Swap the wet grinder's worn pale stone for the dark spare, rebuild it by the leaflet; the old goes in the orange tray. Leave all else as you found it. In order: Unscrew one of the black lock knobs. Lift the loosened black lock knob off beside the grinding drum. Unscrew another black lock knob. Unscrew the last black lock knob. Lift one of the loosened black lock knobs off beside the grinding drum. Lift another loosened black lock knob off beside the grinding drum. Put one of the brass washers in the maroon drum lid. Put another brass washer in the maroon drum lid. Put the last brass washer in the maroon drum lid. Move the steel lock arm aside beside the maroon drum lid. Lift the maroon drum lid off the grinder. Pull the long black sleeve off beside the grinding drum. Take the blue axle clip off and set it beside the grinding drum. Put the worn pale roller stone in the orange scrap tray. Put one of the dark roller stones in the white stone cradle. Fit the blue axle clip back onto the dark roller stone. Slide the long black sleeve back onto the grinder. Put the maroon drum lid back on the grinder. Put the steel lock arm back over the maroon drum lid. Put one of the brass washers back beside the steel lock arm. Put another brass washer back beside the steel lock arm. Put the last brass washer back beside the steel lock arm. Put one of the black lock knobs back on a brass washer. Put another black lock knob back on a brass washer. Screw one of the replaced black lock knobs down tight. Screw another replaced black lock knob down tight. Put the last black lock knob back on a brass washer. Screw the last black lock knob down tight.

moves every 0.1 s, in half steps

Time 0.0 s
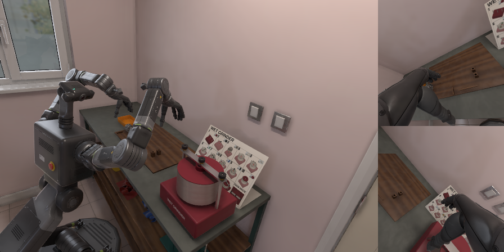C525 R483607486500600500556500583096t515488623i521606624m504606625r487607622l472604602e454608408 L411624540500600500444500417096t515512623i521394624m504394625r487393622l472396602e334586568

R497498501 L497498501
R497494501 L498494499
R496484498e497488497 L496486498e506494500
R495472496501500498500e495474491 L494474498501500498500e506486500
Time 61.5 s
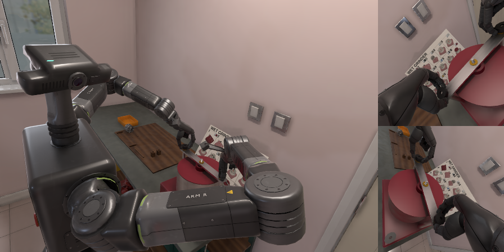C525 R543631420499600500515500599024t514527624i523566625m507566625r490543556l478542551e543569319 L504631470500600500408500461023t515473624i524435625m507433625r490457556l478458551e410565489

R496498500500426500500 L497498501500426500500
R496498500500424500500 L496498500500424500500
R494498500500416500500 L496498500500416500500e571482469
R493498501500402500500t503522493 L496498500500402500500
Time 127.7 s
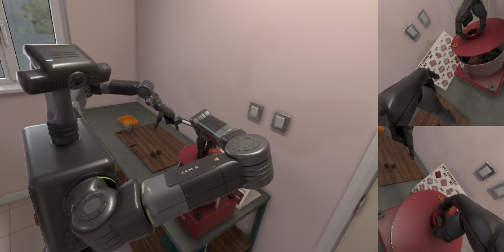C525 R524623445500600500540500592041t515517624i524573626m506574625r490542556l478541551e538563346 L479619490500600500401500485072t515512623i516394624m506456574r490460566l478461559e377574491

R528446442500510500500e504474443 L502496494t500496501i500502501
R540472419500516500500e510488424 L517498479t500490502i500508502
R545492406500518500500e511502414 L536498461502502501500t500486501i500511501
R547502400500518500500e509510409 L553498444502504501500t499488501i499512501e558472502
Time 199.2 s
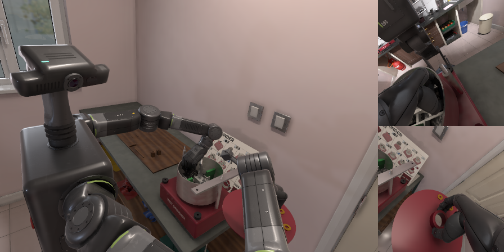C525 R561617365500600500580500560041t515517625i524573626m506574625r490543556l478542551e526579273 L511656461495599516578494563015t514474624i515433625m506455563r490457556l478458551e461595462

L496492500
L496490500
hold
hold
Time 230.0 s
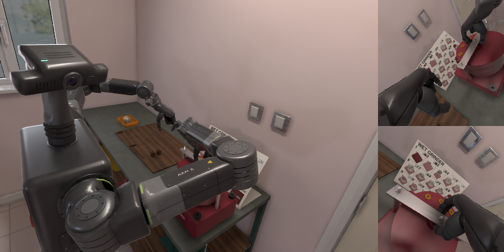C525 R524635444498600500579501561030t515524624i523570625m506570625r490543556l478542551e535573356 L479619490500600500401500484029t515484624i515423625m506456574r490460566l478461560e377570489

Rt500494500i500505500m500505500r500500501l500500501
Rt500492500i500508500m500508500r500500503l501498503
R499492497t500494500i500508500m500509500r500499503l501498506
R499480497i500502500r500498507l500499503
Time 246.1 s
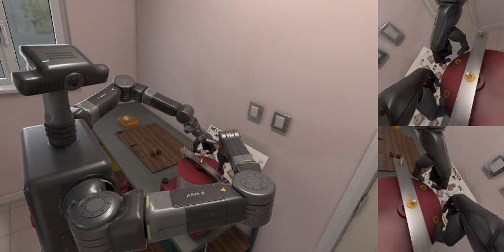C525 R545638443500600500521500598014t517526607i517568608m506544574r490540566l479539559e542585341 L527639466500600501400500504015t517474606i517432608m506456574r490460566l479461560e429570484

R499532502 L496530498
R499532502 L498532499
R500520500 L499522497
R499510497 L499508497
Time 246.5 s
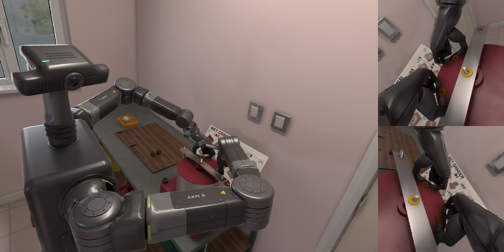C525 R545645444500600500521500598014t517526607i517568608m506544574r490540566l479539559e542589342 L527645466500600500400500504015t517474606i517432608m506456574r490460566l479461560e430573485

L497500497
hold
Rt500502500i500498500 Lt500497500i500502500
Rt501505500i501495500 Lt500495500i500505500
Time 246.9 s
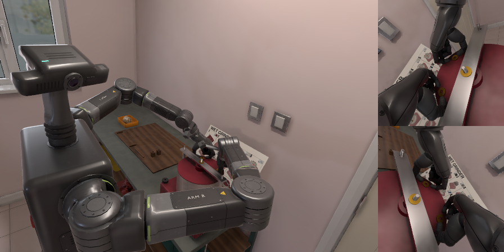C525 R545645444500600500521500598014t517526606i517567607m506544574r490540566l479539559e542589342 L527645466500600500400500504015t517474606i517432607m506456574r490460566l479461560e430573485

hold
Ri500496501 Li500504501
Ri500497501 Li500504500
Rt500501500 Lt500499500
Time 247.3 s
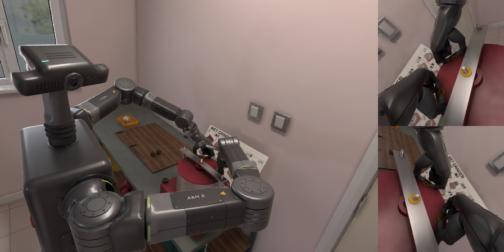C525 R545645444500600500521500598007t518531606i518562608m506544574r490540566l479539559e542589342 L527645466500600500400500504008t517469606i518437608m506456574r490460566l479461560e430573485

Rt500498499i500499499m500500499 L498500499t500498500
Rt500501498i501497498m500500497r500500497l500500498 Lt500501500l500500499
Rl501500497 Lt501498499i501503499m501500497r500499498l501500497
Rt500503499i500497499m500500497r500500497 Lr500500497
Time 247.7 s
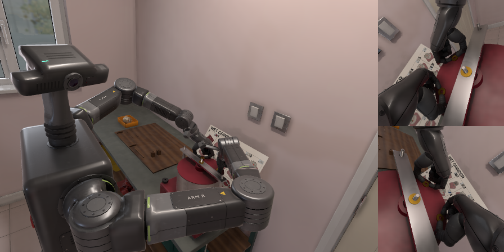C525 R545645444500600500521500598007t518530606i518562607m506544572r490540564l479539558e542589342 L527645466500600500400500504007t517469606i518438607m506456573r490460565l479461559e430573485

Rm500500497r500500497l501501497 Lt501497499i501504499m500500497r500500497
Rm500500497r500500497 Lm500500497r500500497l501500497
Rt500502499m500500497l500500498 Lt500497499m500500497r500500497
Ri501496499m500500497r500501497l500500498 Lm500500497
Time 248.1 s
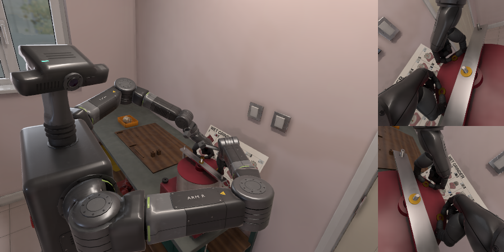C525 R545645444500600500521500598007t518531606i518562607m507544569r490540560l479540555e542589342 L527645466500600500400500504007t518469606i518438608m506456569r490460561l479461555e430573485

Lm500500497r500500497l500499498
Rm500500497
R498492499m500501498r500501499l500501499 L498492499m500500497r500499498
R498484499e499486502 L498484499m500499498l500499499e500498500
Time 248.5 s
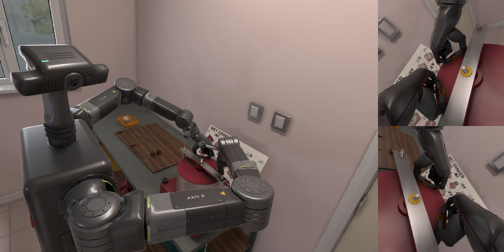C525 R545645444500600500521500598007t518531606i518562608m507544566r490541558l479540553e542589342 L527645466500600500400500504007t518469606i518438608m506456566r490460559l479460554e429573485

R498472499 L499474497e499486497
R496462498 L497464497i500504498r499499499l500499499e497482497
R497440497 L497442497e493474495
R498424488500498500500 L491426501500502500500
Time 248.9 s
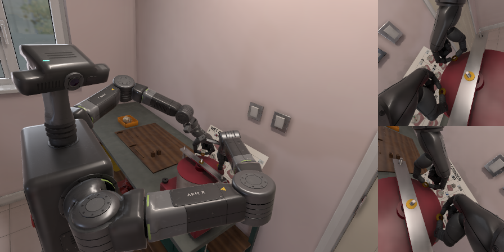C525 R545637444500600500521500598007t518531606i518562608m507545565r490542558l478541552e542584341 L527637466500600500400500504007t518469607i518438608m506455565r490459558l479459552e428569484

R496436457500490500500 L461434506500510500500
R495464422500482500500 L428460512500518500500
R493484406500478500500 L411482516500522500500
R493494406500476500500 L411492516500524500500
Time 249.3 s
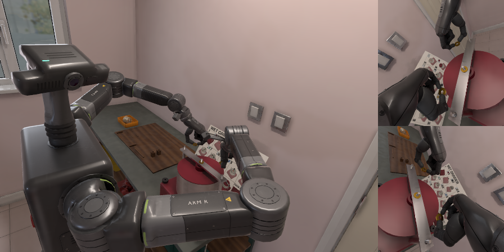C525 R545627430500600501510499600007t518531606i518562608m507545565r490542558l478541552e544582327 L514627469501600500401501515007t518469607i518438608m506455565r490459558l478459552e414568489

R494510435500482500500 L437508511499518502500
R498520462499490502500 L465520507499510502500
R501516483 L486518503e490504503
L496506500
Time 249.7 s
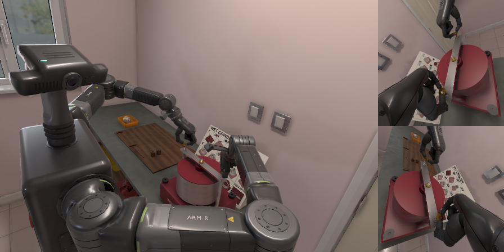C525 R544630420500600501501499600007t518531606i518562608m506545565r490542558l478541552e544585318 L505630471500600500403500524007t518469607i518438608m506455565r490459558l478459552e406572491

hold
hold
hold
R498498499
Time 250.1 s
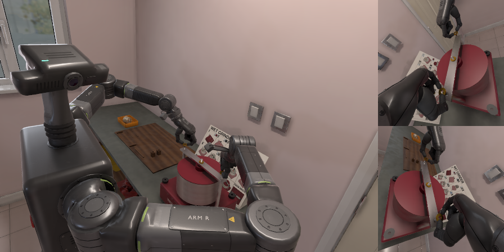C525 R544630420500600501501499600007t518531606i518562608m506545565r490542558l478541552e544585318 L505630470500600500403500524007t518469607i518438608m506455565r490459558l478459552e406571491

R498502499 L498500499
R498506499498500499500e499492502 L500506500
R499506497e499492502 L500506500
Re500500504 L498502499
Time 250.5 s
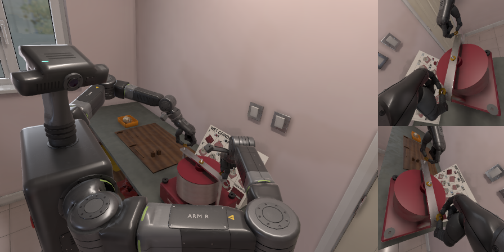C525 R544631420500600500501500600007t518531606i518562608m506545565r490542558l478541552e544584318 L505631471500600500403500524007t518469607i518438608m506455565r490459558l478459552e406572491

R498500499501500498500 L498500499
hold
R498500499 L498500499
R496500498 L496498498
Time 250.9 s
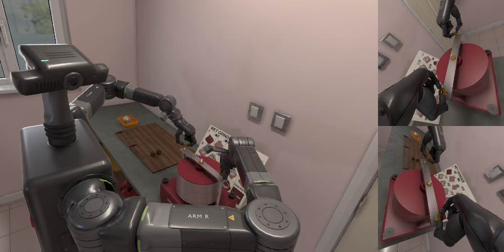C525 R544632420501600500501500600007t518531606i518562608m506545565r490542558l478541552e544584318 L505632471500600500403500524007t518469607i518438608m506455565r490459558l478459552e406572491

hold
R497500497 L497500497
R500498496 L500500496
R502498496
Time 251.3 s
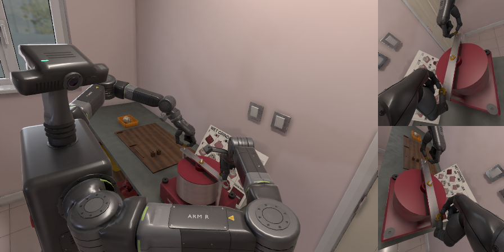C525 R544632420501600500501500600007t518531606i518562608m506545565r490542558l478541552e544584318 L505632471500600500403500524007t518469607i518438608m506455565r490459558l478459552e406572491

R501500498 L501498498
R500500500 L502500501
R499500502
R497498501 L497500501
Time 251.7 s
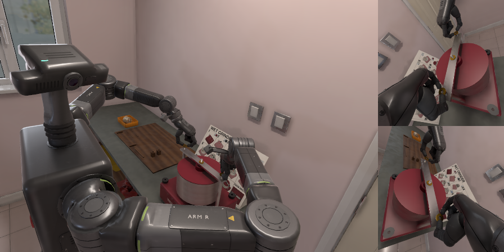C525 R544632420501600500501500600007t518531606i518562608m506545565r490542558l478541552e544585318 L505632471500600500403500524007t518469607i518438608m506455565r490459558l478459552e406572491

R496498500 L496500500
R494500500 L494500498
hold
R495500496 L497498497
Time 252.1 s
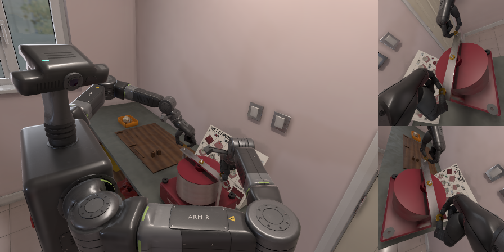C525 R544633420501600500501500600007t517531606i518562608m506545565r490542558l478541552e544585318 L505633471500600500403500524007t518469607i518438608m506455565r490459558l478459552e406572491

R497500497
L499498497
R498500499 L499500497
hold
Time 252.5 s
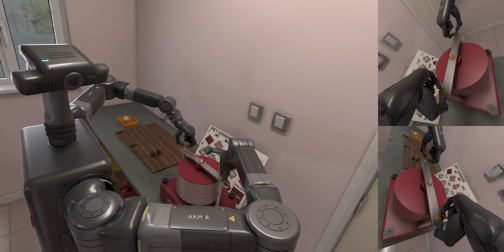C525 R544633420501600500501500600007t517531606i518562608m506545565r490542558l478541552e544585318 L505633471500600500403500524007t517469607i518438608m506455565r490459558l478459552e406572491

hold
hold
R498504499 L498504499
R498510499 L498510499
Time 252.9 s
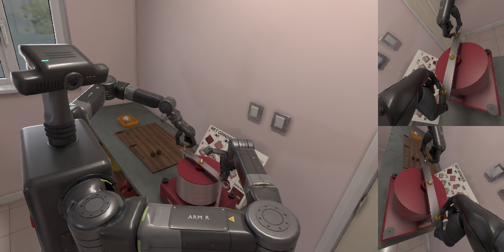C525 R544633420501600500501500600007t517531606i518562608m507545565r490542558l478541552e544585318 L505633471500600500403500524007t517469607i518438608m506455565r490459558l478459552e406573491

R498514499 L498514499
R498512499t500501499 L499512497t500497499i501503499r500499500
Rt500501500i500499500 Lt500499500i500501500
R496500498t500499500i500501500 L496500498t500501500i500499500r500501500
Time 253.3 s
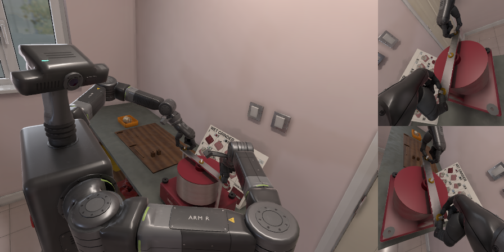C525 R544636420501600500501500600007t517531607i518562608m506545565r490542558l478541552e544586318 L505636471500600500403500524007t517469607i518438608m506455565r490458558l478459552e406574492

Rt500498500i500502500 Lt500502500i500498500r500501500
Rt500497500i500503500 Lt500503500i500497500
Rt499495501i499506500m500499503r500500502l500500502 Lt500506501i499494500m500501504r500500502l500501502
Rt500496500m500499505r500499504l500500503 Lt500504500m500500506r500501504l501502503
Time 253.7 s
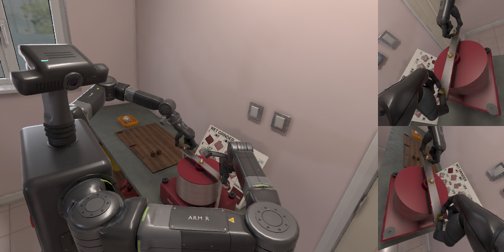C525 R544636420501600500501500600012t517528607i518565608m507544565r490542558l478541553e544586318 L505636471500600500403500524012t517472607i518435608m506456565r490459558l478459553e406574492

Rm500500506l500499503 Lm500501507l501503503
Rm500500506 Lm500500505r500502503l501502503
Rr500500502l500500502 Lm500500504r500500502l500500502
R498494499m500500503l500500502 L499494497r500500502l500500502
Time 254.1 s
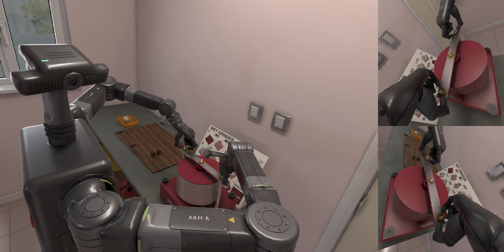C525 R544636420501600500501500600016t517525606i517569608m506544573r490541562l478540556e544586318 L505636471500600500403500524016t517475607i517432608m506456573r490461563l479461557e406574492

R498478499r500500502 L499478497r500500502
R498460499r500500502l500500502 L498460499r500500502l500500502
R499444497 L498444499e496476494
R499440497r500500502 L498440499r500499501
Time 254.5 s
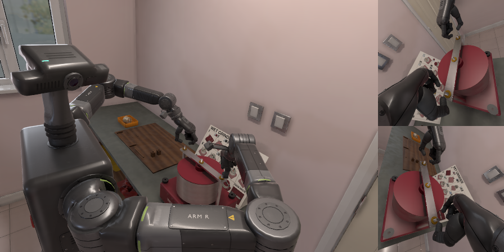C525 R544629420501600500501500600016t517525606i517569608m506544574r490541564l478540558e544584318 L505629471500600500403500524016t517475607i517432608m506456574r490460565l479461559e405571491

R496460498l501499501 L499460497r500499501
R498484499 L499486497
hold
hold
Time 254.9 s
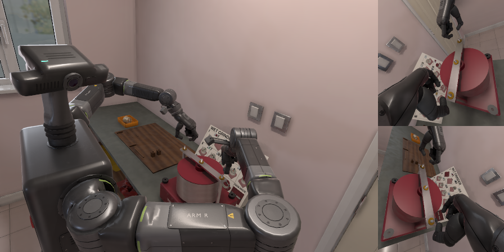C525 R544624420501600500501500600016t517525606i517569608m506544574r490541566l479539559e544582318 L505624471500600500403500523016t517475607i517432608m506456574r490460566l478461559e405569491

hold
Lt500502504i500496506m500500505
Lt500512513i500485515m499497522
Lt499525517i502472516m498474543
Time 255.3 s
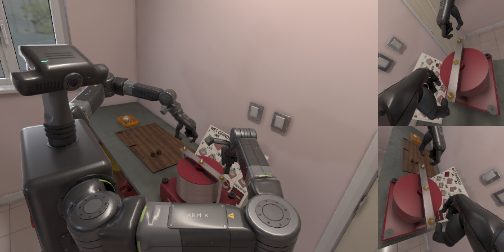C525 R544624420501600500501500600016t517525606i517569608m506544574r490541566l479539559e544582318 L505624471500600500403500524028t518481616i517421619m506456588r490460566l478461559e405569491

Lt500531512i506472510m499448545
Lt500526504i506479502m501444528
Lt498514499i505491499m502463508
Lt498506499i502496499m501482500
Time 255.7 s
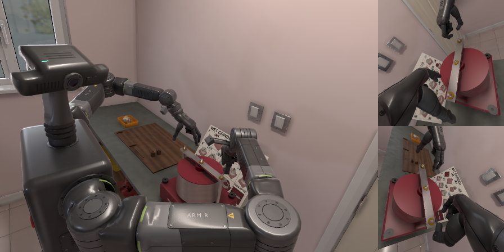C525 R544624420501600500501500600016t517525606i517569608m506544574r490541566l479539559e544582318 L505624471500600500403500524096t516511623i523396625m506399625r490460566l478461559e405569491

hold
hold
hold
Rt500497506i499505508m499500507
Rt501485515i501518516m499504526
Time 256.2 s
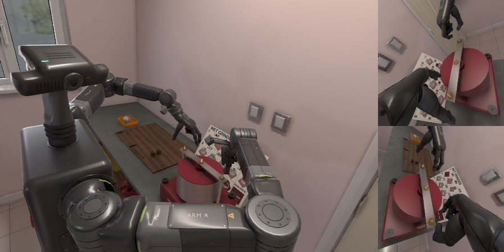C525 R544624420501600500501500600019t517524610i517572613m506543578r490541566l479539559e544582318 L505624471500600500403500524096t515512623i523394624m506394626r490460566l478461559e405569491

Rt500473517i504530516m499528545
Rt500468510i505527508m498552542
Rt499477503i506518501m499550526
Rt498489500i504508499m503538507
